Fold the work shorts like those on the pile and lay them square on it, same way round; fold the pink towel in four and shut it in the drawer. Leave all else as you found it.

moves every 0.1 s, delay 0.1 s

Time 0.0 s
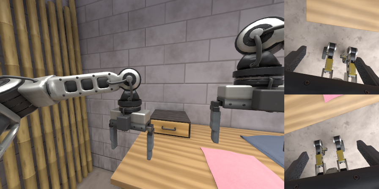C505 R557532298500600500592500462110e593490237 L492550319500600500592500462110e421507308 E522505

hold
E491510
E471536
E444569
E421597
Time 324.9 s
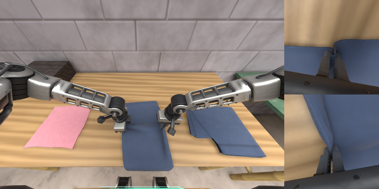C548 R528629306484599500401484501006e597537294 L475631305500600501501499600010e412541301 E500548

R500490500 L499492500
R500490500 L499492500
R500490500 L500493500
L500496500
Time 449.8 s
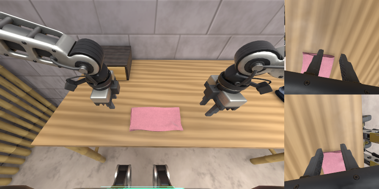C548 R565580304500600502500502400040e624519260 L469579313501599517501483599037e403499288 E500548

R524488507498500499500 L475490530505500501500e485501487
R521490506 L477493530505500501500e489501490
R519492505499500500500 L479496530506501500497e490504492
R517493504 L479498530506500500500
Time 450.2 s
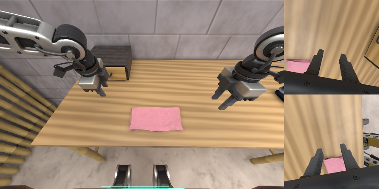C548 R576575307500600500500500400040e626520255 L458575326500597525502475597037e395500283 E500548

R515493504 L480499530506500500500
R515494503 L482498530507500500500
R514494503 L483499531507500500500
R513495502 L483499531506500500500
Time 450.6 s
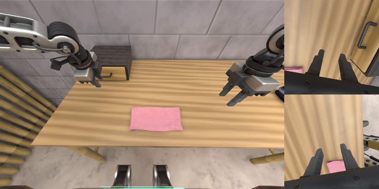C548 R583572308500600499500499400040e627521252 L450574339501594533502467594034e392503281 E500548

R511496502 L484499531506500500497
R510496502 L486498530507500500500e502502503
R508497501 L488499530507500500500
R506499501 L489498529506500500500
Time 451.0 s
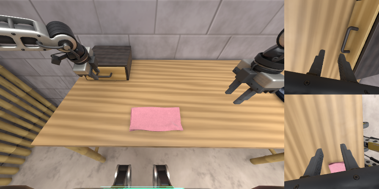C548 R588570309500600499500499400040e627522250 L443574352501591542502458591031e391505281 E500548

L493499518
hold
L500500500501500500500
hold
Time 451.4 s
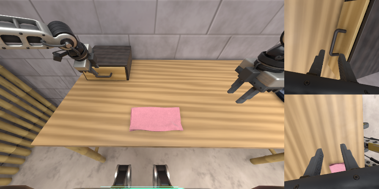C548 R589570309500600499500499400040e628522249 L440573360501589546502454589031e392506283 E500548

L500500500
L500502502
L500510508
L500520515
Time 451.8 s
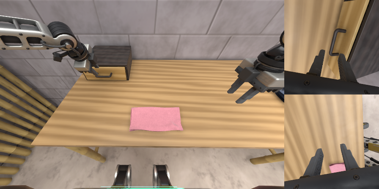C548 R589570309500600499500499400040e628522249 L440573360501588547502453588031e392506283 E500548

R500500500 L500524517
L500522516
L500519514
L500517512
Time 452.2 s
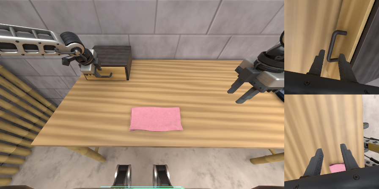C548 R589570309500600499500499400040e628522249 L440582367501588547502453588031e396511288 E500548

L500515509
L500514508
L500512507
L500511506
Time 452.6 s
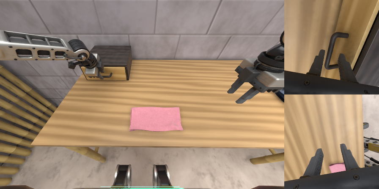C548 R589570309500600499500499400040e628522249 L440589371501588547502453588031e399514292 E500548

L500509504
L500507503
L500504502
hold
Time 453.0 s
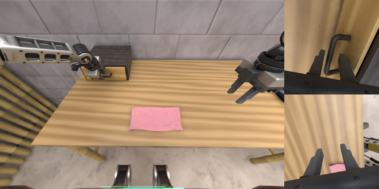C548 R589570309500600499500499400040e628522249 L440593373501588547502453588031e400517293 E500548

hold
hold
L500500500500500500469
hold
hold
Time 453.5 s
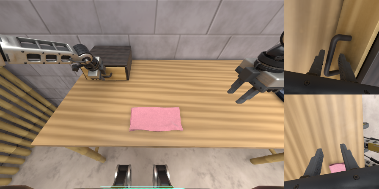C548 R589570309500600499500499400040e628522249 L440594373501588547502453588029e400517293 E500548

hold
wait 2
L500497502
L500497500
L500497497
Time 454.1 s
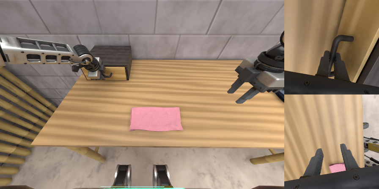C548 R589570309500600499500499400040e628522249 L440594372501589546501454589012e400517293 E500548

L500497493
L500497489
L500497487
L500497485
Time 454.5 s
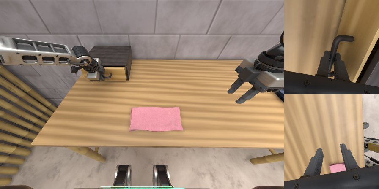C548 R589570309500600499500499400040e628522249 L440594369501588547501453588012e399516292 E500548

L500497482e487505490
L500497485e488507491
Le494503495
L500497498
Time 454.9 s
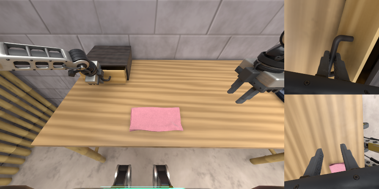C548 R589570309500600499500499400040e628522249 L440594363501588547501453588012e394518288 E500548

hold
hold
L500498494
L500499489
L500499483
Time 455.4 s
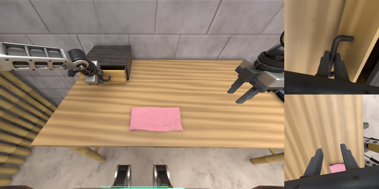C548 R589570309500600499500499400040e628522249 L440594363501588547501453588012e394518288 E500548

L500499479
L500499476
L500499474
L500499473
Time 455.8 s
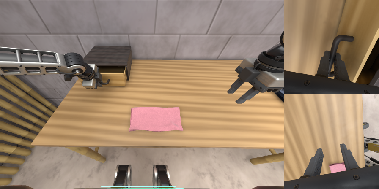C548 R589570309500600499500499400040e628522249 L440594355501588547501453588012e390518284 E500548

L500499473
L500499473
L500499474
L500499475
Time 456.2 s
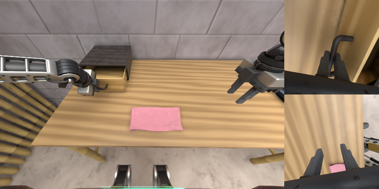C548 R589570309500600499500499400040e628522249 L440594343501588547501453588012e385519278 E500548

L500499476e490507486
L499499477
L499499479
L500499482
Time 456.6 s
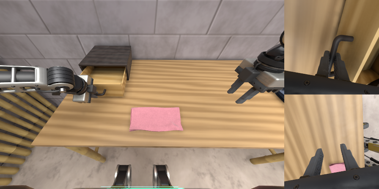C548 R589570309500600499500499400040e628522249 L439594333501588547501453588012e380522272 E500548

L500499485
L500499487
L500499489
hold
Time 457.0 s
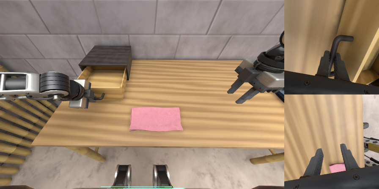C548 R589570309500600499500499400040e628522249 L439594327501588547501453588012e378523269 E500548

hold
L500499499
hold
L500499499500501501518
hold
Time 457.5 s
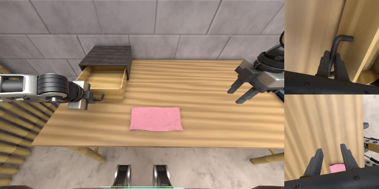C548 R589570309500600499500499400040e628522249 L439594326501588547501453588012e378523268 E500548

hold
hold
hold
hold
L499492496
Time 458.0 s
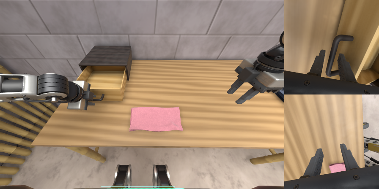C548 R589570309500600499500499400040e628522249 L439594326501588547502453588030e378523268 E500548

L499484492
L500481490
L501483490499499499505
L505485489498493498500
